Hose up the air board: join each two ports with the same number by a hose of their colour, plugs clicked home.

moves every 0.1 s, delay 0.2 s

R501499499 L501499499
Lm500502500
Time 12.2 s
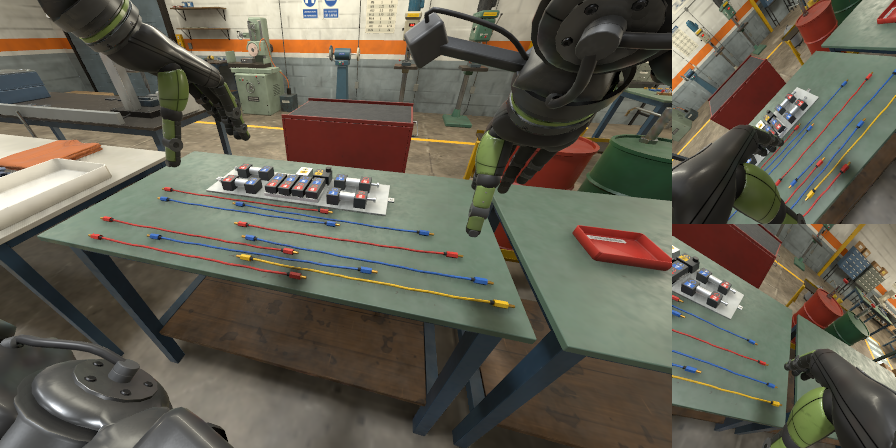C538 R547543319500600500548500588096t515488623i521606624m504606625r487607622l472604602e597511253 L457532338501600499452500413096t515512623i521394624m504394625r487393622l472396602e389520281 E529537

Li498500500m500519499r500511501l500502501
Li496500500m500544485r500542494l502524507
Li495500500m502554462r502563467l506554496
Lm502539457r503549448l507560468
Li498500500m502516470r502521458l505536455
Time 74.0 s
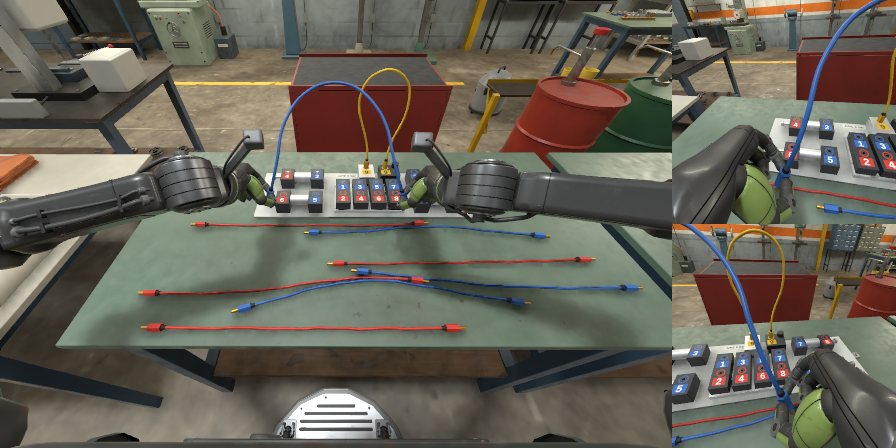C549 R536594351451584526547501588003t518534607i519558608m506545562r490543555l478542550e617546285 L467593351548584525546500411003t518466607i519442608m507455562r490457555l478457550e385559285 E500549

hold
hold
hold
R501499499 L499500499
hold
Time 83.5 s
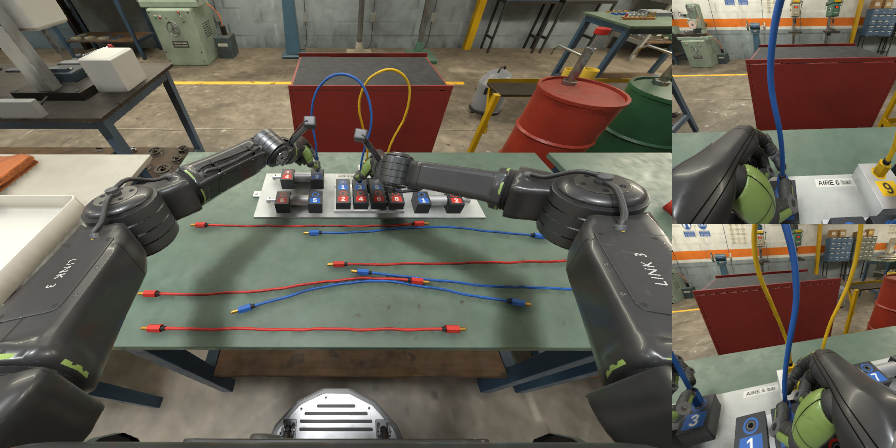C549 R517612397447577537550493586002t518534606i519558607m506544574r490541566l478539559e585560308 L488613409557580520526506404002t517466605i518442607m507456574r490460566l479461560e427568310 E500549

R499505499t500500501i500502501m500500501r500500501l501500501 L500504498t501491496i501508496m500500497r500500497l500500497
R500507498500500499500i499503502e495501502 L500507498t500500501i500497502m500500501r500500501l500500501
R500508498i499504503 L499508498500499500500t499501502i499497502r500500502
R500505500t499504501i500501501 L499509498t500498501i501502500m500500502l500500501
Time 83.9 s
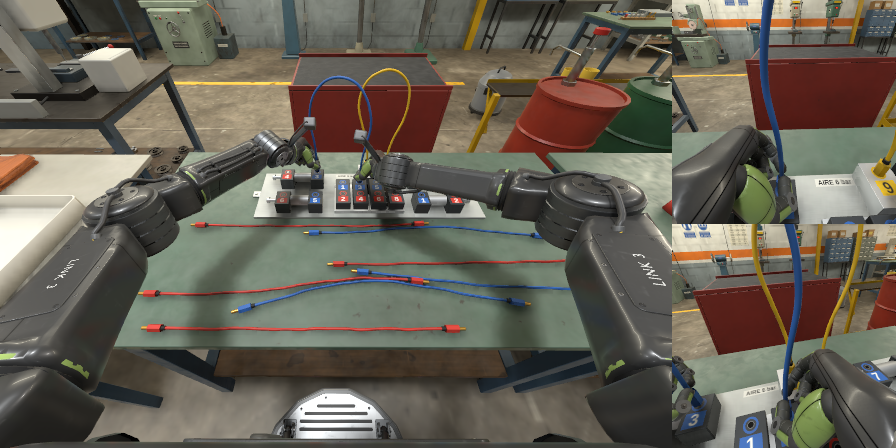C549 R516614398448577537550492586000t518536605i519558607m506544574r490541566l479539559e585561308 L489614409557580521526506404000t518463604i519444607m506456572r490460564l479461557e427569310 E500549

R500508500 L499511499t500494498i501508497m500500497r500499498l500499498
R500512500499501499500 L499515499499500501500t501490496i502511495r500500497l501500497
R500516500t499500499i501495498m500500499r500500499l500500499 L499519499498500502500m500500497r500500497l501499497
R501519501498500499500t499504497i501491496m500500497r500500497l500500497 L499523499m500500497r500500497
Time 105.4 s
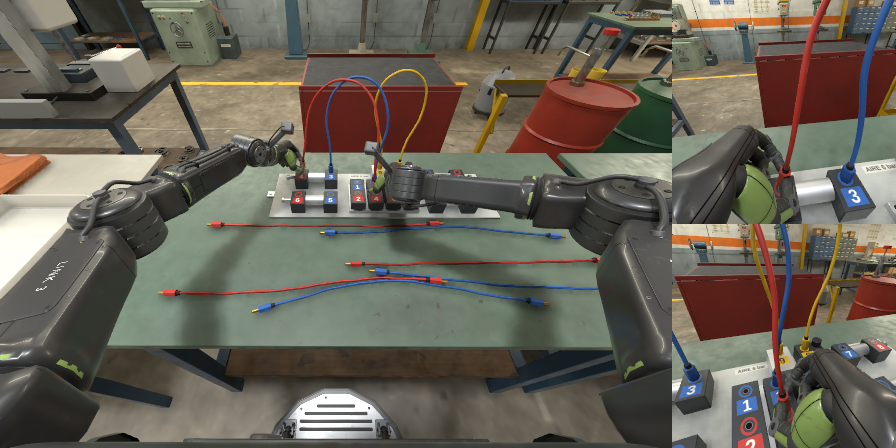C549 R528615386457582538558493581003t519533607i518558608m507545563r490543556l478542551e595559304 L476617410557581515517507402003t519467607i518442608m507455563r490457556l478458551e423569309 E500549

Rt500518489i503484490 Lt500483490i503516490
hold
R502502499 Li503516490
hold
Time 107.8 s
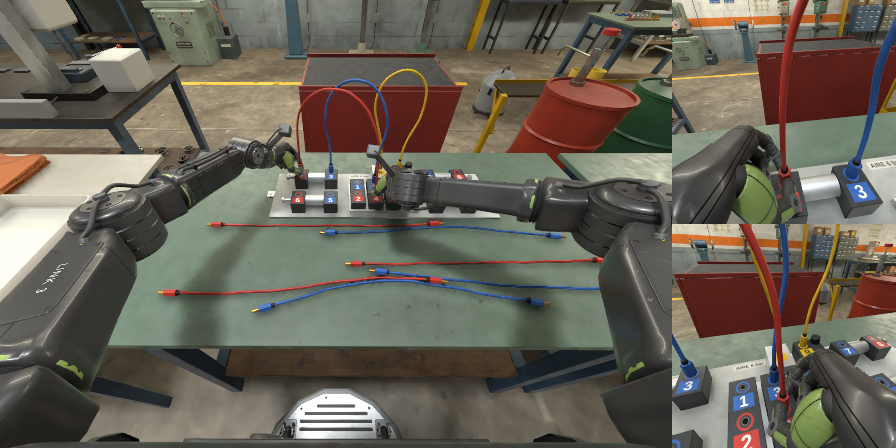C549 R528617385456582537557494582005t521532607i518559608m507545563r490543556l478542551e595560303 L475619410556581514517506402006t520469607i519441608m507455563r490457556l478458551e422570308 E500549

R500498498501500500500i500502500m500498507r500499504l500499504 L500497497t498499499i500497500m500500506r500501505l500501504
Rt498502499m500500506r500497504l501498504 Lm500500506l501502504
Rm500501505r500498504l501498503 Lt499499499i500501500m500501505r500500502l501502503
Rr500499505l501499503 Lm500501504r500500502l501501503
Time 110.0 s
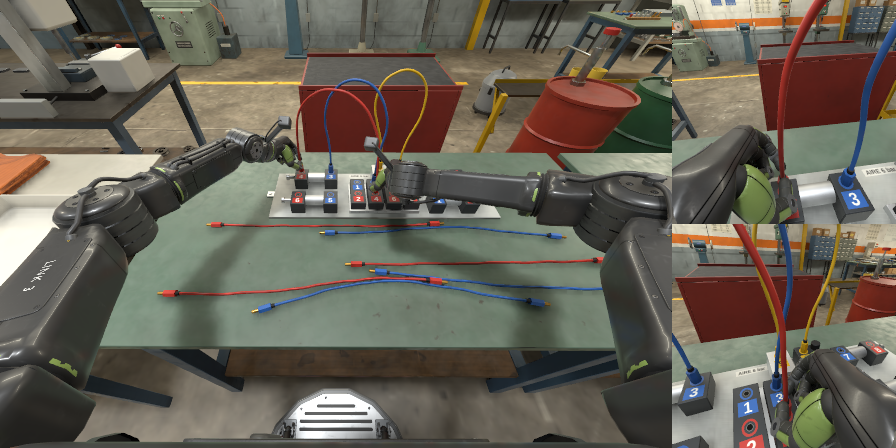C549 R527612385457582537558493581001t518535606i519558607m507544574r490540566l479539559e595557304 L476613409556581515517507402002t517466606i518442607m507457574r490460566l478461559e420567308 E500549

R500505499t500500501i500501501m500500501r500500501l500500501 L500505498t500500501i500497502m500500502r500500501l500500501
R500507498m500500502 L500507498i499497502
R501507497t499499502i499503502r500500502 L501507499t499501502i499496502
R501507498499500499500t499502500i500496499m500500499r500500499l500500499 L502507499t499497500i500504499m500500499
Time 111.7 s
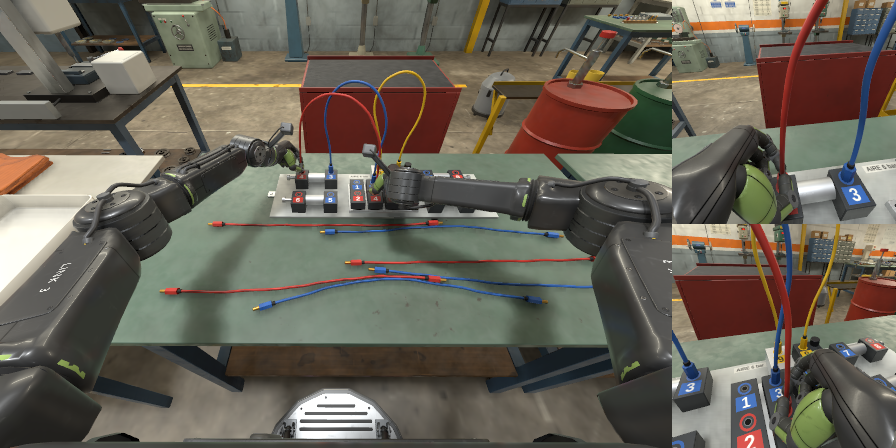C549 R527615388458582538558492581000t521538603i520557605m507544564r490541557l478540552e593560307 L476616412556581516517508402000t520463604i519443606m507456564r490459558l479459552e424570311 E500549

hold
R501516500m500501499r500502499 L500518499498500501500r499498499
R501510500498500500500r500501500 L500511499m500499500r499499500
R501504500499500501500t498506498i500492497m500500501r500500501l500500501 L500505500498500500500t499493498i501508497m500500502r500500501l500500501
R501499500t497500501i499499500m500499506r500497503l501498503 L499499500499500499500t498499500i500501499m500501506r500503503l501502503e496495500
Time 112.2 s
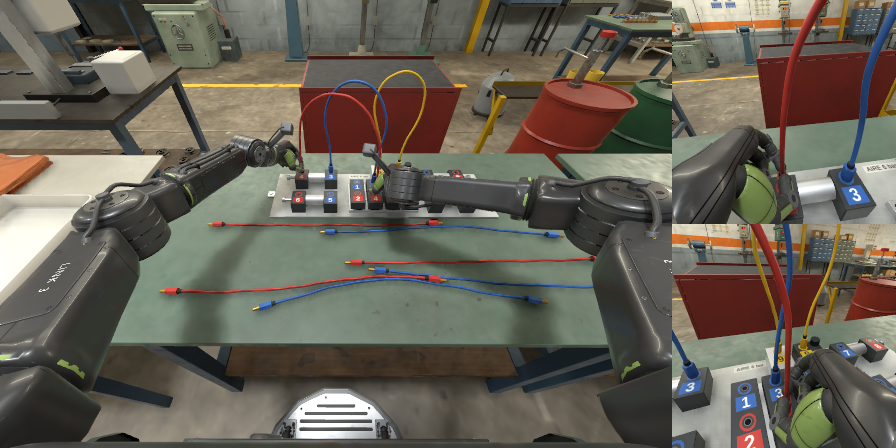C549 R527615387458582538558492581000t521538604i520557606m507545563r490543556l478541551e594560306 L476616411556581516517507402000t520463604i519443606m507455563r490458556l478458551e423569310 E500549

R504495498t497491502i498508501m500497509r500498505l501498505 L496495499t498508502i499492501m500501507r500501505l501503505
R508492495t498489503i499510501m500499506r500499505l501498507 L492491498t498510503i499490501r500501505l501502506
R513486489t498489503i499509501r500500503 L486485494t498510502i498491501
R515480483t499496501i499504501m500501504r500500502l500500503 L481479490t499504500i499496500m500500505r500500502l500500503
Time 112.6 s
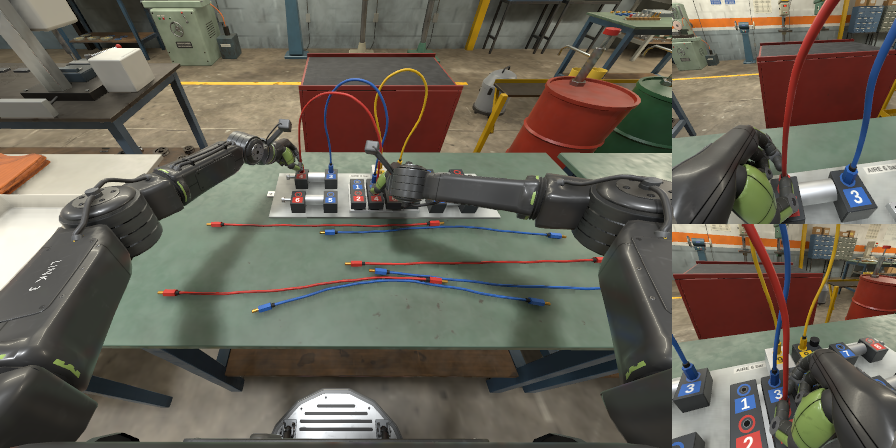C549 R529614385457583537558494581007t518531606i518563607m507543571r490540561l479539556e596558303 L474614409557581515517506402008t518470606i518437607m507456570r490460561l479461556e420567308 E500549

R518476477t500500499i500501500r500500502 L476475484t500500499i500499500r500500502
R520474472r500500502 L474474478r500500502
R520476468i500499500r500500502 L473476471r500500502
R519479467r500500502 L475479463r500500502
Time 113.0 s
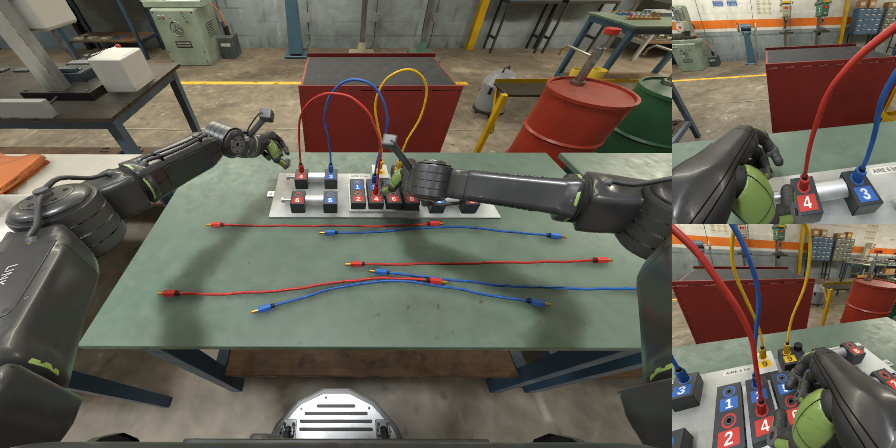C549 R537604376457582538558493581013t517527607i517567607m507543574r490540564l479539559e606553296 L464605404557581516517507402013t517473606i517433608m507456574r490460564l479461559e407562303 E500549

R514487472e518491481 L485487456e462490471
R508494480e510494489 L496494451
R503499486 L504500449
R502501488 L507502448
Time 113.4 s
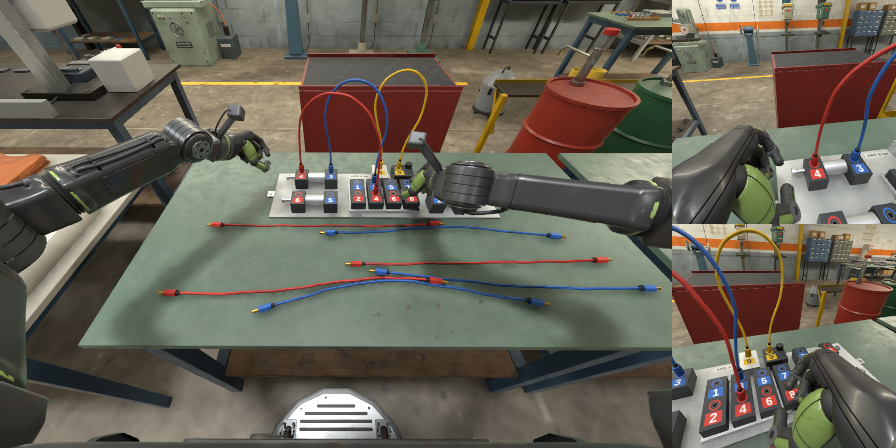C549 R543598364457582538558493581013t518527606i517566608m507543575r490540566l479539559e615550288 L457599386557581516518507402013t517473606i518433608m507456575r490460566l479461559e390558291 E500549

R504502488498499497500 L505503449499500503500
R506503488497497494500 L502503450497500507500
R509503491495496490500 L497504460495500511500
R511504493492495487500 L492505474494499514500
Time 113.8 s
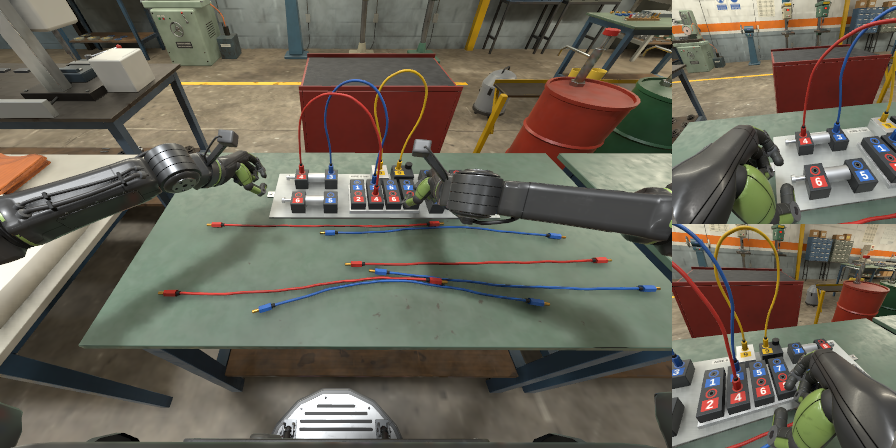C549 R545600359460585535556492582013t518527606i517566608m507543575r490540566l479539559e617550285 L459600364552584515518506402013t517473606i518433608m507456575r490460566l479461559e381559280 E500549

R512503497491495486500 L489505487493499516500
R512504498492495485500 L487504494493499517500e507488511
R512504498492494484500 L487503497494499517500
R511503498492494485500 L487503497494499516500
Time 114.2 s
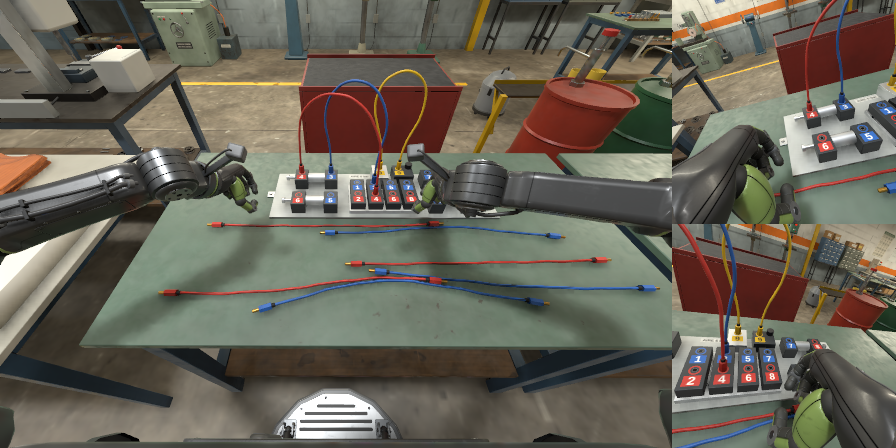C549 R551602357480596520547491588013t518527606i517566608m507543575r490540566l479539559e616546287 L452603356529596506519501402013t517473606i518433608m507456575r490460566l479461559e381555280 E500549

R511503497492495485500 L487504497494499516500
R512504497492495485500e489489509 L486504498494499517500
R511504498491495485500e489488509 L486504498494499516500
R511503498492495485500e489492509 L486504498494499516500
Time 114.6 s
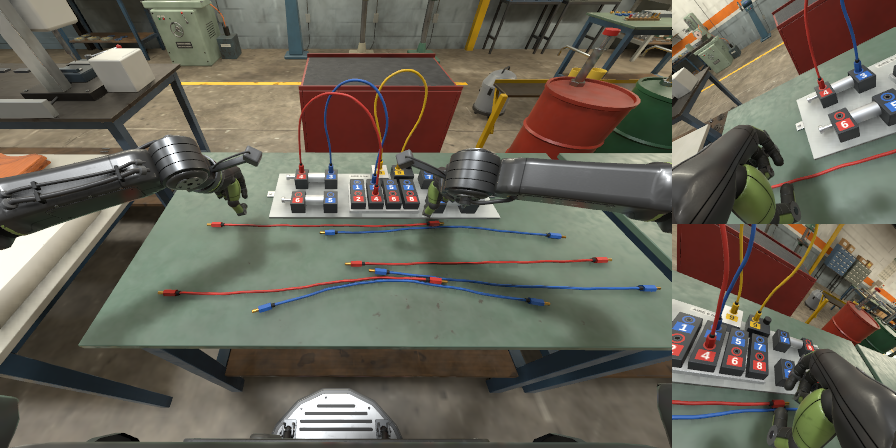C549 R556604356499600509538493592013t518527606i517566608m507543575r490540566l479539559e613542289 L446605355507600499520498402013t517473606i518433608m507456575r490460566l479461559e385552285 E500549

R511504498492495485500 L487504497494499517500
R511505498492494485500 L487504497494499517500
R511505497491494485500 L487505498494498516500
R511505497492495485500 L486505498494498516500
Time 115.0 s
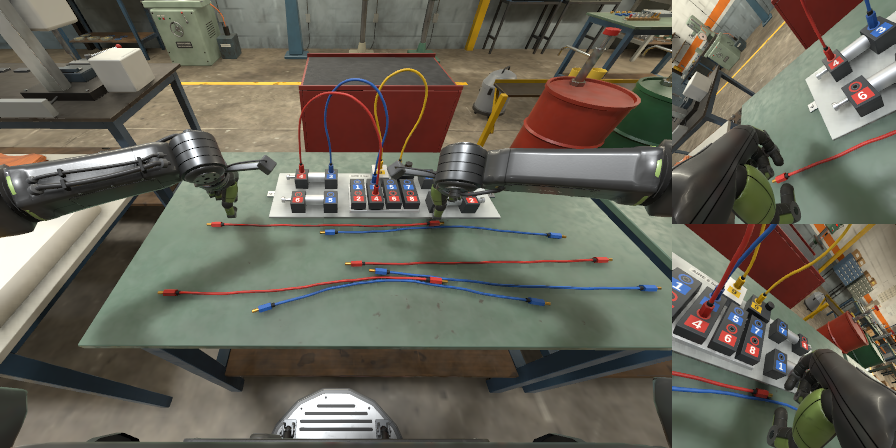C549 R562606355521598497529497595013t518527606i517566608m507543575r490540566l479539559e608539293 L439607354483598490523494403013t517473606i518433608m507456575r490460566l479461559e390549290 E500549

R511505498492495485500 L486505497494499517500e515493513
R511505497492495485500 L486505497494499517500e514495512
R512505497492495485500 L486505497494499516500e515498512
R511505497492494485500 L486506497494498516500e514500511
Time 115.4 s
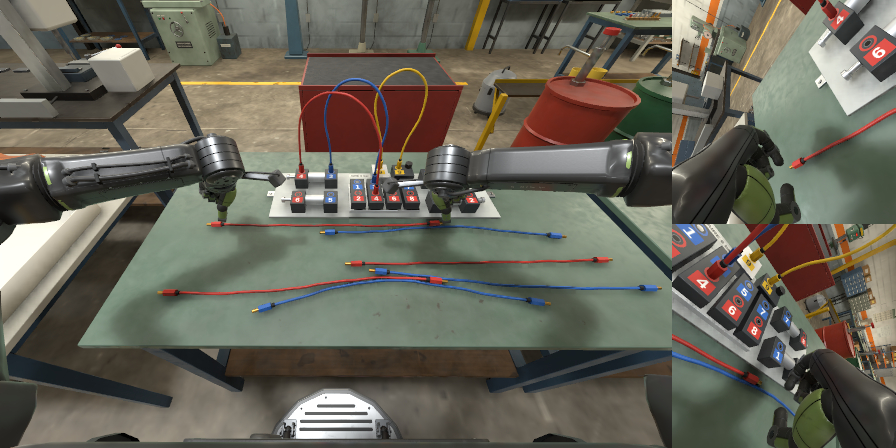C549 R568609354543589487522503598013t518527606i517566608m507543575r490540566l479539559e603537297 L432609353460589480527491404013t517473606i518433608m507456575r490460566l479461559e395548295 E500549

R509505497493495487500 L488504498495499514500
R507503498495497490500 L492503498496499511500
R504502498497498495500 L495502498
L498500499500500502500
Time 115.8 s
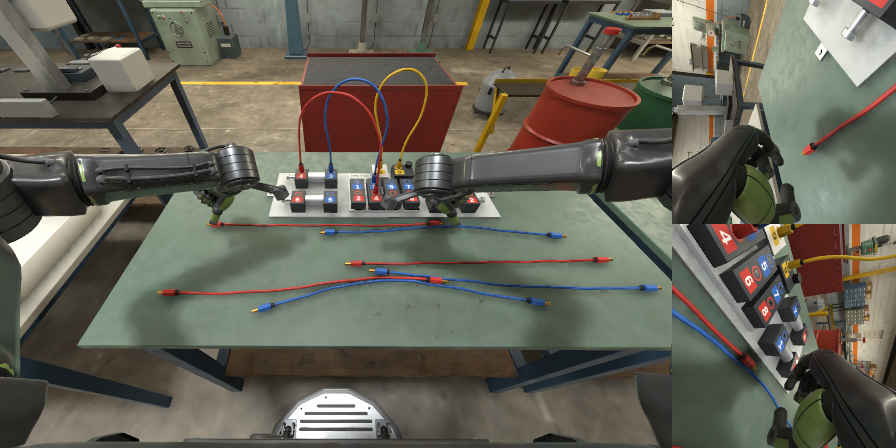C549 R573610353561578482516510598013t518527606i517566608m507543575r490540566l479539559e599537300 L426611352443577473531489405013t517473606i518433608m507456575r490460566l479461559e401547299 E500549

hold
hold
hold
hold
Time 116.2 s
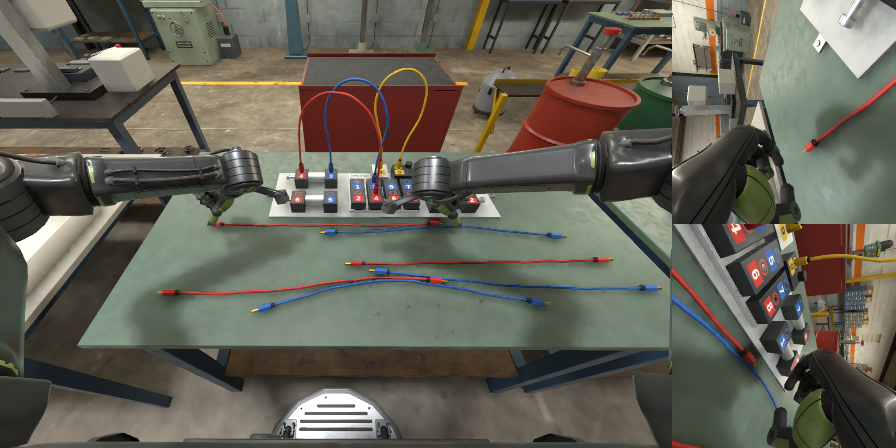C549 R573611353562577482515510598013t518527606i517566608m507543575r490540566l479539559e599537300 L425611352441576473531490405013t517473606i518433608m507456575r490460566l479461559e401548300 E500549

hold
hold
L501499499
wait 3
B496498500
B487492500
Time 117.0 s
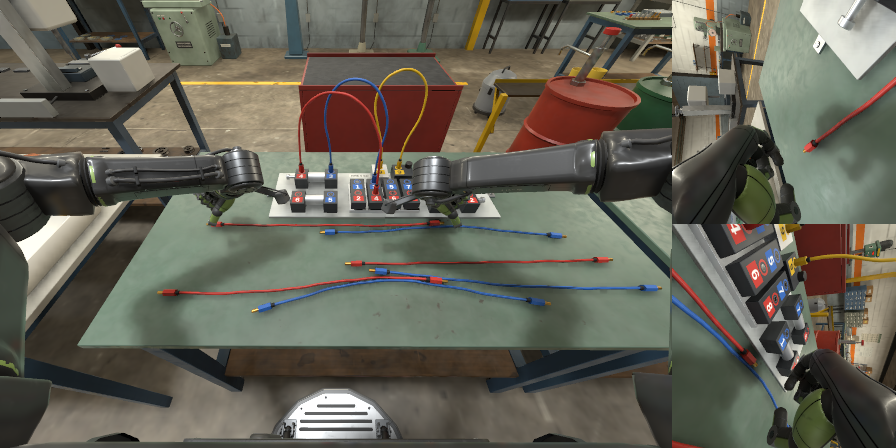C549 R573611353562577482516510598013t518527606i517566608m507543575r490540566l479539559e599537300 L426611352441576473531490405013t517473606i518433608m507456575r490460566l479461559e401548300 E500549

B477485500
L503496495 B467479500
B458475499
B452471499
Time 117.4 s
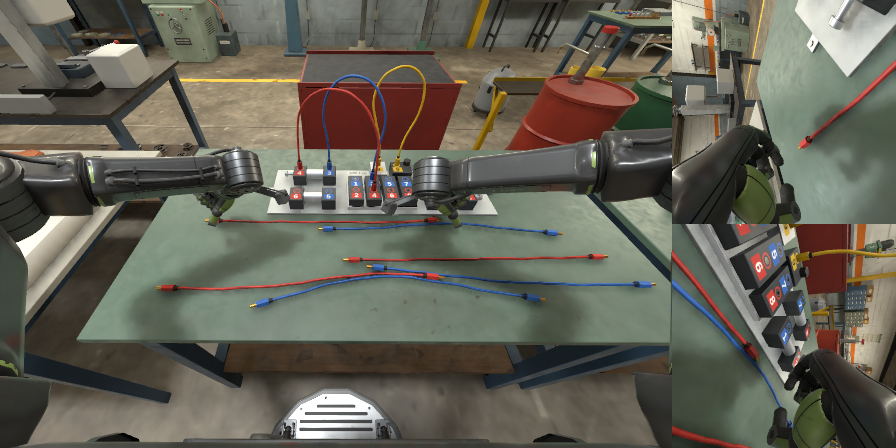C549 R574611352562576482516511598013t518527606i517566608m507543575r490540566l479539559e602537295 L426612351442576472531489405013t517473606i518433608m507456575r490460566l479461559e403547296 E500549

L500499499 B448468500
B447467500
B447468500
B449469499
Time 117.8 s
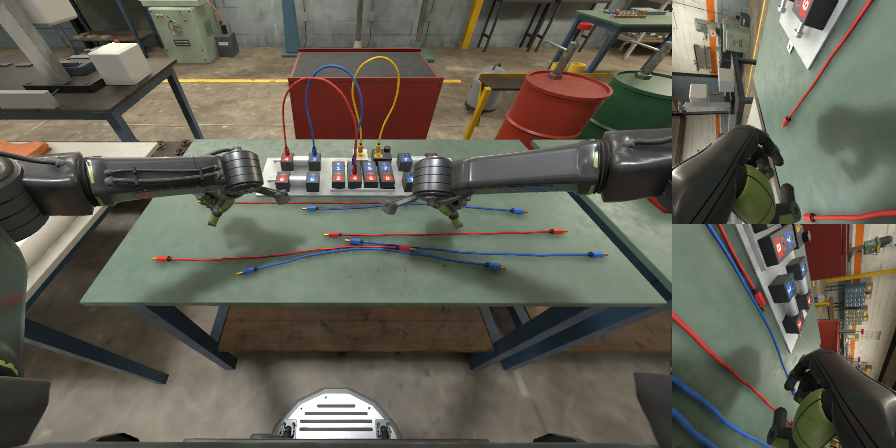C549 R573610352562577482516510598013t518527606i517566608m507543575r490540566l479539559e601537297 L426611352441576473531490405013t517473606i518433608m507456575r490460566l479461559e403548297 E500549

B453471500
B460475500
B467480500
B477486499
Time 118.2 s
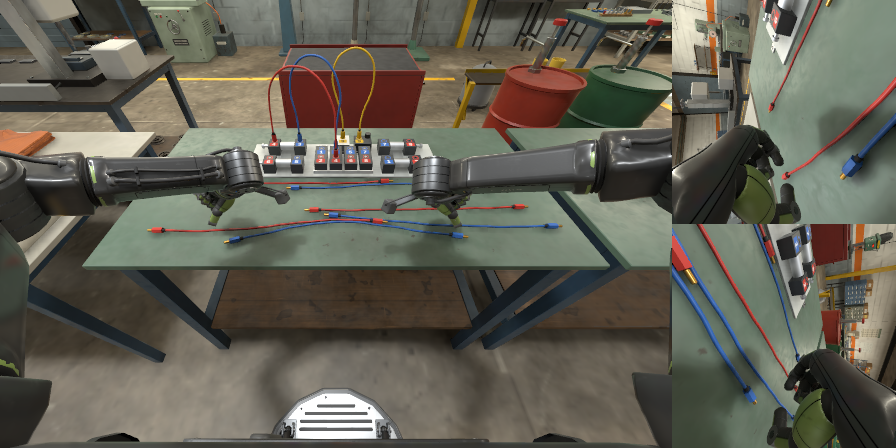C549 R573611353561577482516510598013t518527606i517566608m507543575r490540566l479539559e600537299 L425611353441576473531490405013t517473606i518433608m507456575r490460566l479461559e402548299 E500549

B487492500
hold
hold
hold
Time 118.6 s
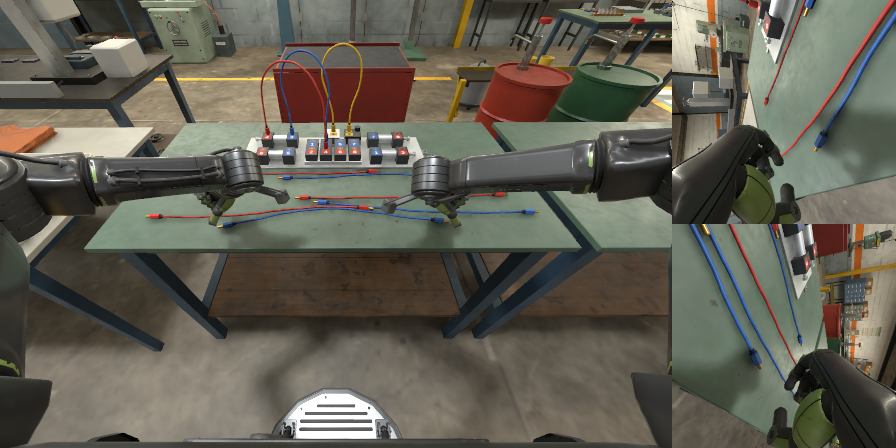C549 R573611354561577482515510598013t518527606i517566608m507543575r490540566l479539559e598537301 L425611353441576473531490405013t517473606i518433608m507456575r490460566l479461559e400548301 E500549

hold
hold
hold
hold
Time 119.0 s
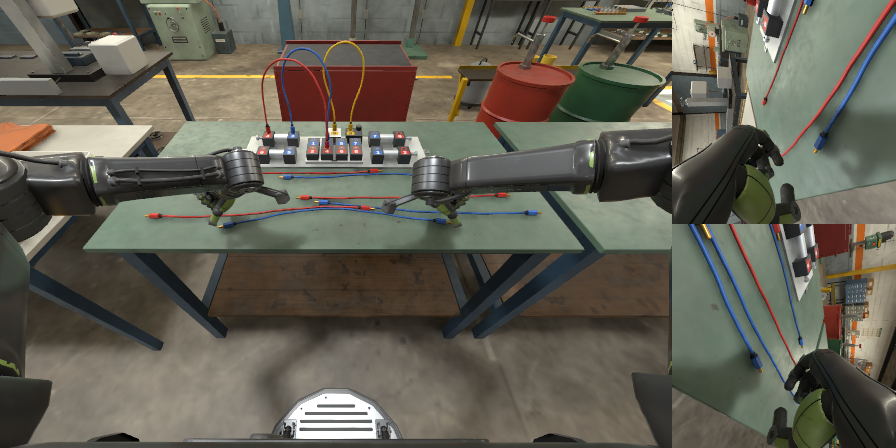C549 R573611353562577482515511598013t518527606i517566608m507543575r490540566l479539559e599537299 L426611352441576473531490405013t517473606i518433608m507456575r490460566l479461559e401548299 E500549

hold
hold
hold
R501504503
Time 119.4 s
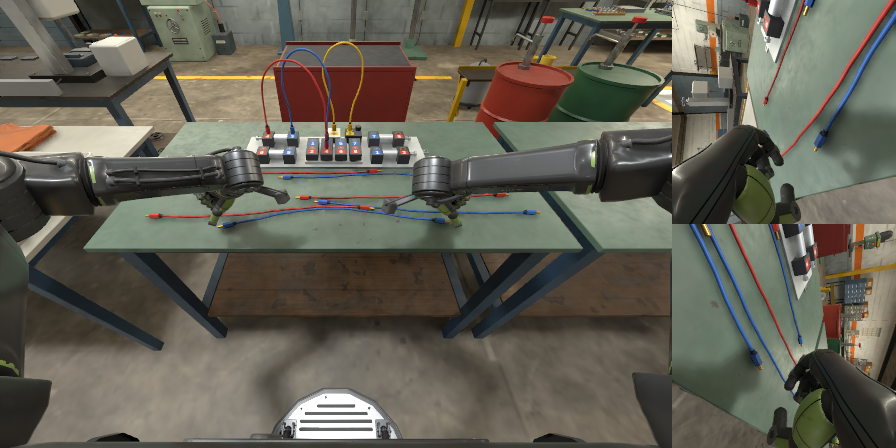C549 R573611353562577482516510598013t518527606i517566608m507543575r490540566l479539559e599537300 L425611353441576473531490405013t517473606i518433608m507456575r490460566l479461559e401548300 E500549

R501509509
R501515514500501500500
R501519518
R501520520
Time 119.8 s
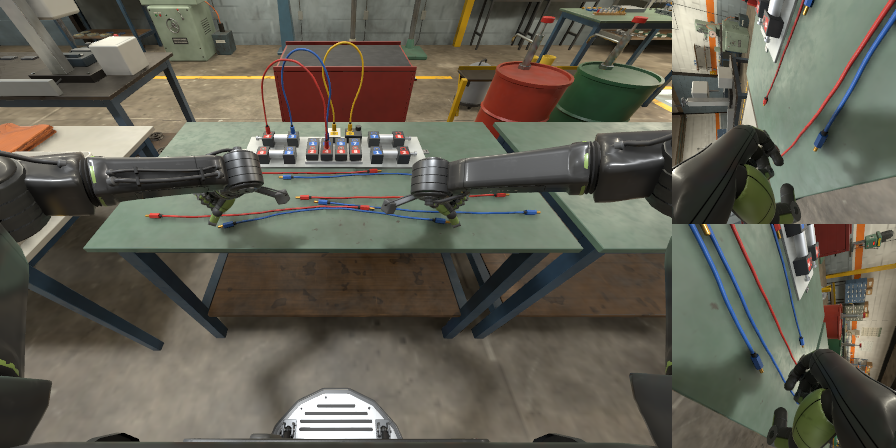C549 R573614356561577482516511598013t518527606i517566608m507543575r490540566l479539559e597540302 L426611352441576473531490405013t517473606i518433608m507456575r490460566l479461559e401548300 E500549

R502519519500501499500
R501516515
R501512511
R501505505
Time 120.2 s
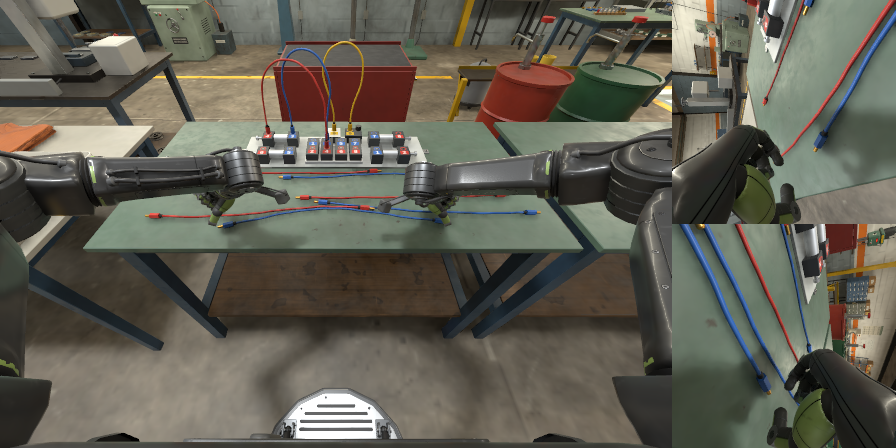C549 R574623365562576480518511598013t518527606i517566608m507543575r490540566l479539559e591546306 L426611352441576473531490405013t517473606i518433608m507456575r490460566l479461559e401548300 E500549

hold
R500499499
hold
L500500500
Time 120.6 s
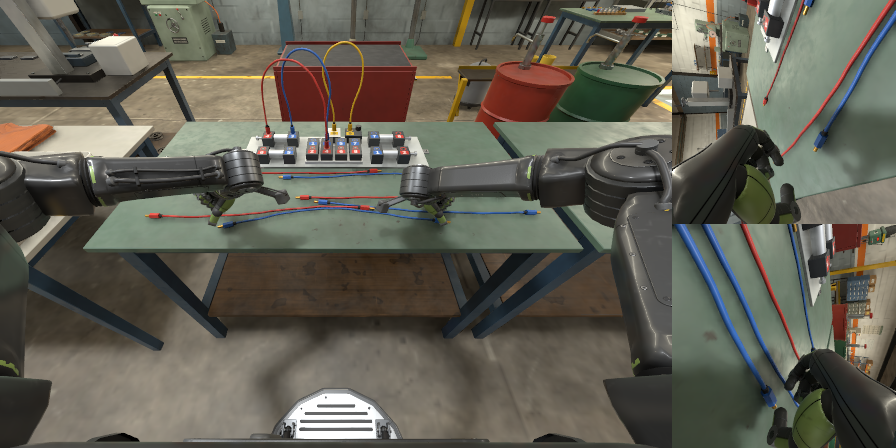C549 R574625367562576480518511598013t518527606i517566608m507543575r490540566l479539559e590547306 L426611352441576473531490405013t517473606i518433608m507456575r490460566l479461559e401548300 E500549

L500505503
L501512507
L501520511500499500500
L501525514
R501501498501501500500 L502527515500499500500
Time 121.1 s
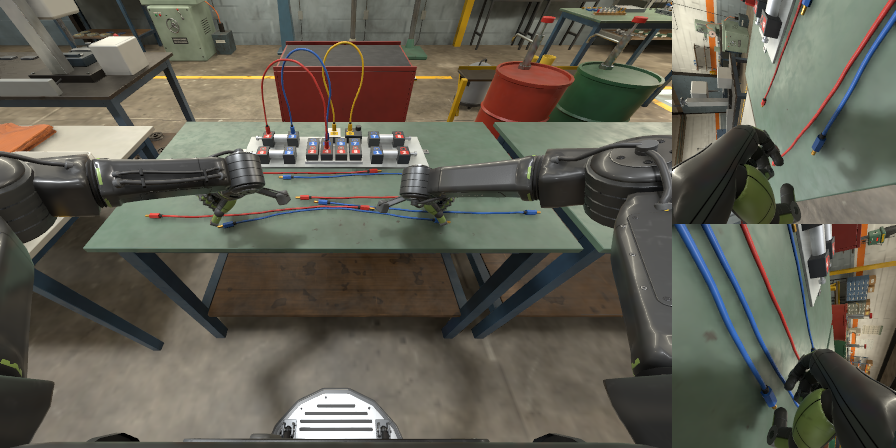C549 R574625367562576481518511598013t518527606i517566608m507543575r490540566l479539559e590547306 L426615355441576472531490406013t517473606i518433608m507456575r490460566l479461559e404551302 E500549

R501504498 L501526514500499500500
R500507498 L501519508
R499508498500500501500 L501511501
R499505494 L502505494501500500500
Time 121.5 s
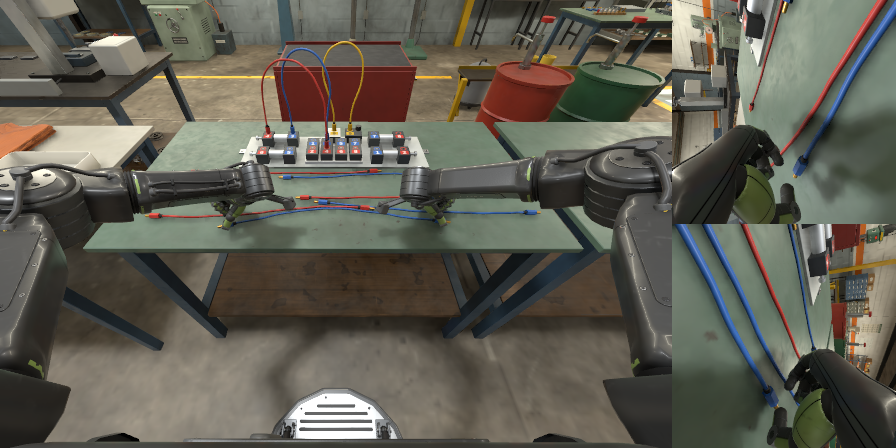C549 R574627366562576481518510598013t518527606i517566608m507543575r490540566l479539559e590548306 L426628361442576471533489406013t517473606i518433608m507456575r490460566l479461559e409558304 E500549

R498501490 L503501490e500499500
R498499487 L503500488e498497499
R498501488 L503500489
R499505494 L502504494
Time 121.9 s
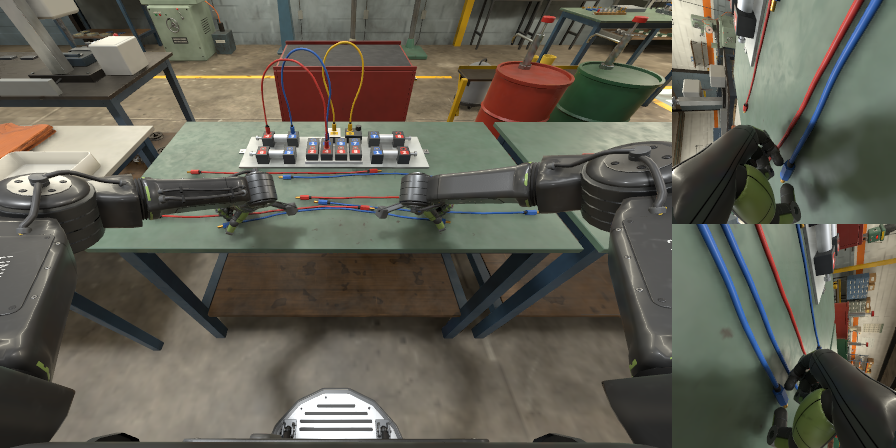C549 R574629364561577481518510598013t518527606i517566608m507543575r490540566l479539559e591549306 L427630359442576471533490406013t517473606i518433608m507456575r490460566l479461559e409558304 E500549

R501506501 L500506500
R501505502 L499505502
hold
R499501499500500500500i500502501
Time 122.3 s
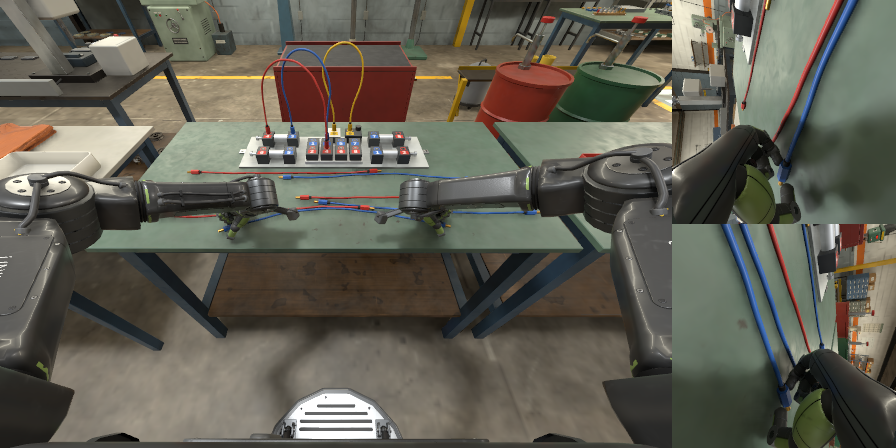C549 R574631363561577481519510598012t518527606i518565607m507543575r490540566l479539559e591550306 L428632358442576471533490406013t517473606i518434607m507456575r490460566l479461559e409559304 E500549

Rt500505500i500496501 Lt500495500i500504500
L500500500
Li500504500
R500502498t500502500i501495500 Lt500498500i500504500
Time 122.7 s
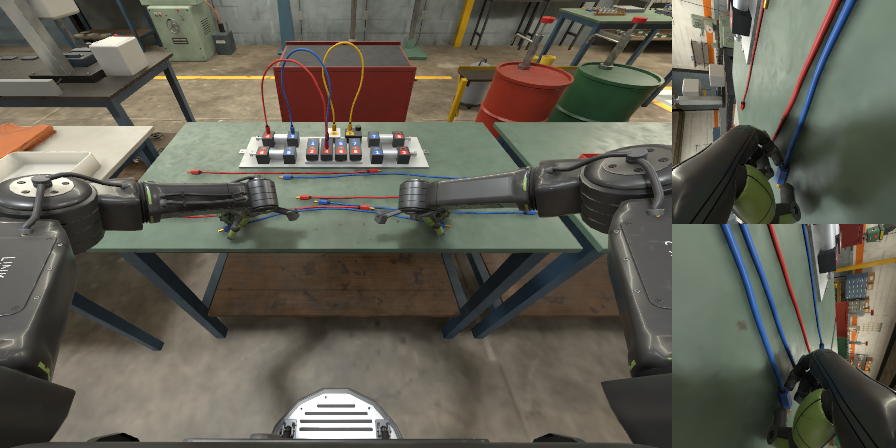C549 R574631363561577481519509598009t518530606i518564608m507543575r490540566l479539559e590550306 L428632358442576471533490406009t517470606i518435607m507456575r490460566l479461559e409559305 E500549

Rt500502500i501495500 Li500504500
Rt500499500i500498500 Lt500498500i500504500
Rt501504497i501495497m500500498r500500499l500500499 Lt500502500i500501500
Rt501511494i502490494m500500497r500500497l500500498 Lt501495497i501505497m500500498r500500499l500500499
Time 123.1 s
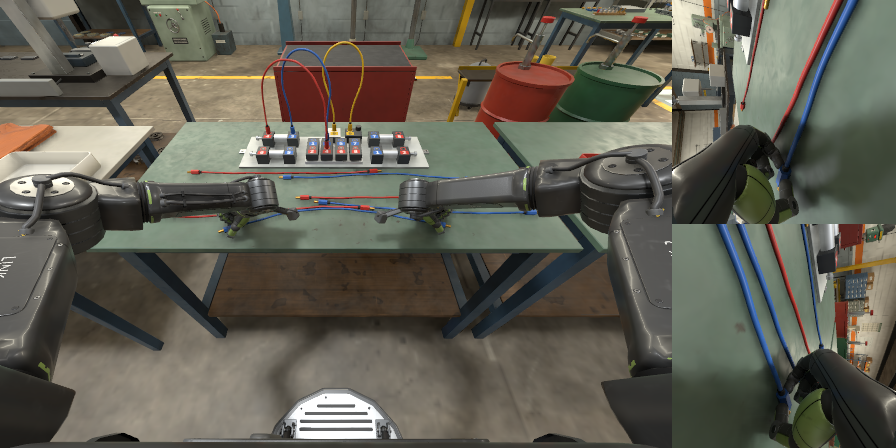C549 R574631363561577481519509598005t517532607i518560608m507543575r490540566l479539559e590550306 L428632358442576471533490406005t517467606i518439608m507456575r490460566l479461559e409559305 E500549

Rt502516492i503486492m500500497l501500497 Lt501489494i502511494m500500497r500500497l501500497
Rt502515492m500500497r500500497 Lt502485492i503514492m500500497
Rt502516491i503486493m500500497r500500497l501501497 Lt502487493i502512494m500500497r500500497l501499497
Rm500500497 L500500499t502489494i502510495m500500497r500500497l501499497
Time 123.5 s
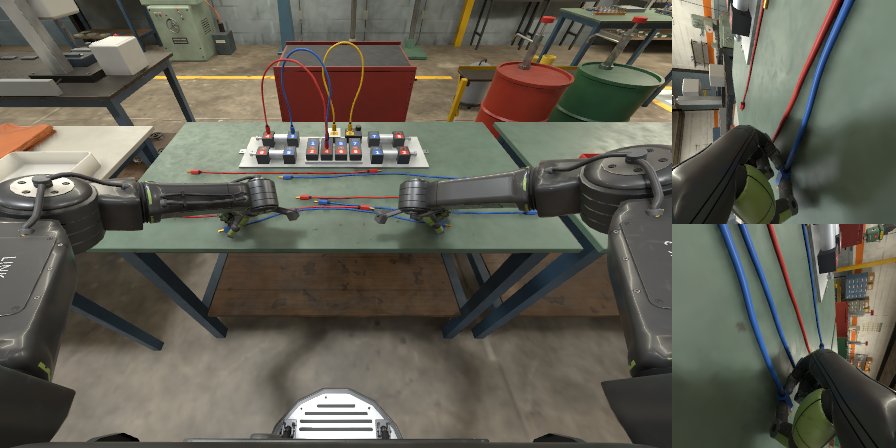C549 R574631363561577481519509598003t518533606i518559606m507544571r491540563l479539556e590550306 L428632358442576471533490406003t517467606i518441606m507456572r490460564l479461557e409559304 E500549

Rm500500497r500500497l500500498 Lt501487493i502511495m500500497r500500497
R500502498m500500497l500500498 Lt502486491i503513493m500500497r500500497l500500498
Rm500500497r499501497l500500498 Lt502486492m500500497r500500497l500500498
Lt502483491i503515493m500500497
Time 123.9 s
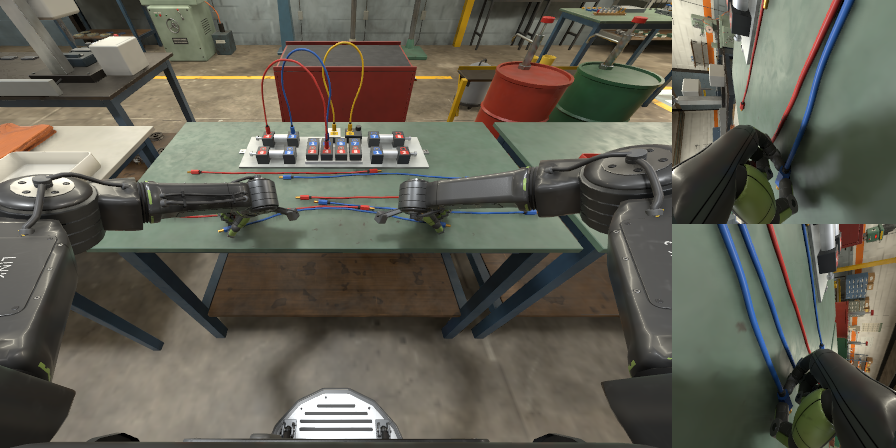C549 R574631363561577481519509598002t518534606i518559607m507544567r491540560l479540554e590550306 L428632358442576471533490406003t518466606i518441607m507456568r490460560l479460554e409559305 E500549

Rm500500497l500501499 Lm500500497r500499498l500499498
R499501498t502519488i503483491m500501498r500501499l500501499 L500499499t502481488i503517490m500500497
R498494498500498501500t502521486i504481489l500501499 L501493498501503499500t503478486i504519488m500499498
R497486497501496503500t502522485i504480488m500501499r500501499l500501499 L503484498502506497500t503477485i504520487r499499499l500499499
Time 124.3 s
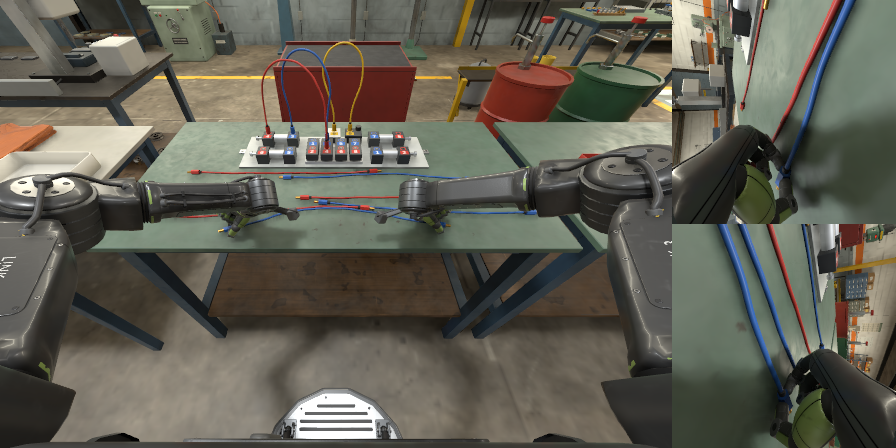C549 R574631363561577481519509598003t518534606i518559607m507544563r490541557l478541552e590550306 L428632358442576471533490406003t518466606i519441607m507456564r491459557l479459552e409559305 E500549

R496475497503494507500t502521486i503481488r500501499 L504473498503508493500t502478486i503519488m500499499
R495469496503494511500t502517489i503485491m500501499r500501499l500501499 L505468497504509489500t502482489i503515491m500499499r500499499
R495471495501495515500t502513492i502489494m500501498r500501498l500501499 L505470496503508485500t501487492i502511494m500499498r500499498l500499499
R496476495499497518500t501511493i502490495m500500499e514494490 L505475496501506483500t501488493i502510495m500500499r500499499e476487482
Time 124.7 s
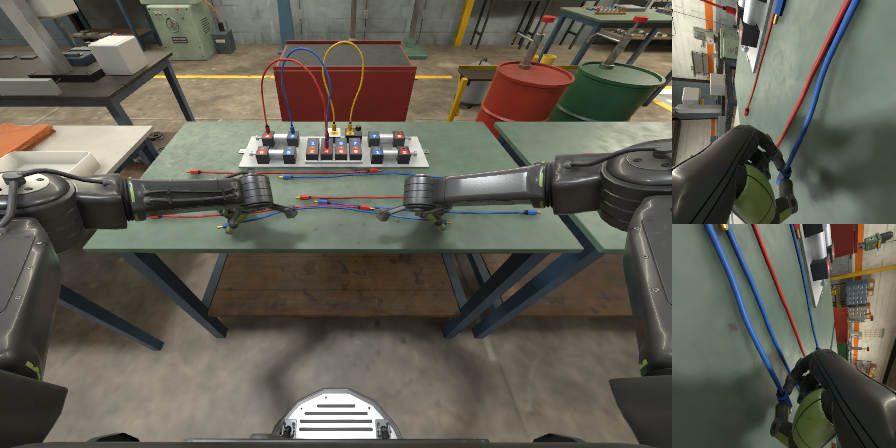C549 R572622362554583488510508599003t518534607i519558608m507545562r490542556l478542551e598544301 L430622358447583481521491403003t518466607i518442608m507455562r490458556l478458551e401554299 E500549

R496479496498498519500r500501500 L505479497500505482500r500498499
R497480495499498519500m500500501 L504481497500504481500m500500501l500500501
R496481494499499519500t501512493i501489495m500500501 L505481497500503481500
R494481494499500519500i501490495 L506481496500502481500
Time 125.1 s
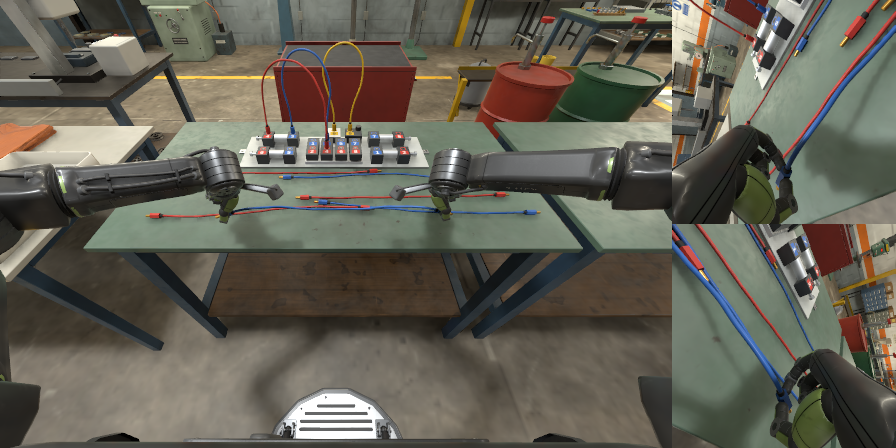C549 R569613360530594488503512599003t518534607i519558608m507545562r490543555l478542550e609540293 L433613357470594485510488401003t518466607i518442608m507455562r490457555l478458550e390550291 E500549

R492482494500502518500t501511494l501499501 L508482495501500481500
R490483493500504518500 L510483495501498481500
R487484493501506518500 L513485495502495482500
R485485493501508517500 L516485495502493483500
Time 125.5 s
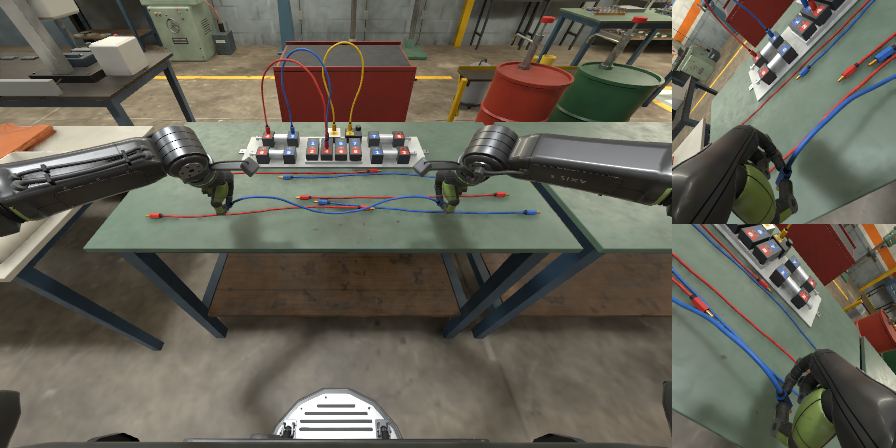C549 R564606358503599487503513599003t518534607i519558608m507545562r490544556l478542551e616541286 L437606356498599486506487401003t518466607i518442608m507454562r490456555l478458551e384550284 E500549

R484486492501509517500 L517486495502492484500e495498493
R483487492502510516500 L517487495503491484500
R481488492504511515500 L520487494504490485500
R479489492506512513500 L521489494506489486500
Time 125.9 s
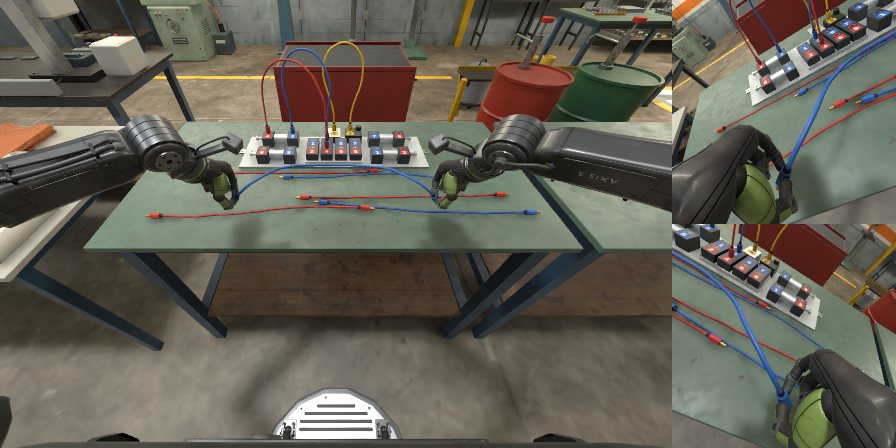C549 R557600356479597490511513599003t518534607i519558608m507545562r490544556l478541551e620542281 L444600354521597490514487402003t518466607i518442608m507454562r490456555l478458551e381549280 E500549

R478491493507513512500e501500499 L522491495507488488500
R477492494508514511500 L524492495508487490500
R476493494509514509500 L525493496509487491500
R476495494509514508500 L524494496509487492500
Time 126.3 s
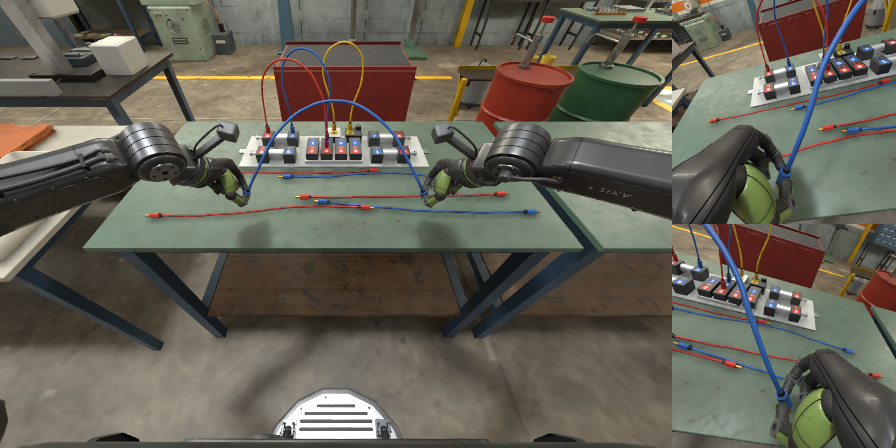C549 R547596354460592504527507596003t518534607i519558608m507545562r490544556l478541551e621543280 L455596353540592504528492404003t518466607i518442608m507454562r490456555l478458551e381551280 E500549

R479494495507512507500 L520495496508489493500
R485495496505509506500 L515496497506491494500
R492497498503505503500 L508497498503495497500
hold
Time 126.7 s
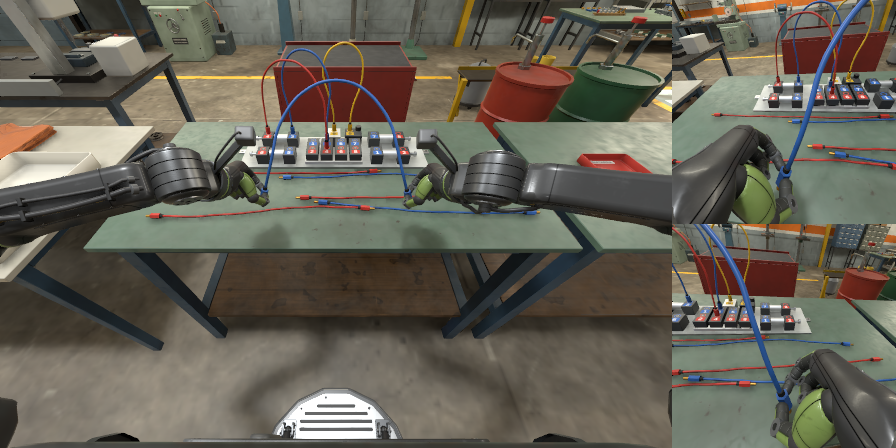C549 R537594352452585523544501590003t518534607i519558608m507545562r490544556l478541551e617545285 L464594352548585523544499410003t518466607i518442608m507454562r490456555l478458551e384554284 E500549

hold
R500499498
hold
hold
